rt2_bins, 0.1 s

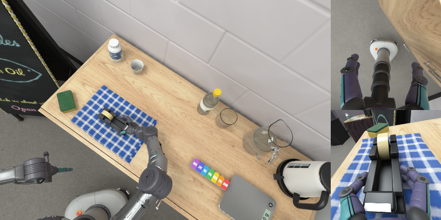R 440 -267 895, 56 71 -43, 76 -64 -8, 51, tips 0 -34 95, 8 28 97, -8 29 97. L 275 -9 921, 0 0 -100, 0 -100 0, 83, tips 0 50 96, 8 -49 97, -8 -49 97. Camera 176 -327 1789, 31 -17 -94, -20 -97 11

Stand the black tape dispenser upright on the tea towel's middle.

0 127 128 127 128 128 128 82 128 125 127 128 132 128 128 130 128 128 128 128 128 128 128 0 128 128 128 128 128 128 128 128 128
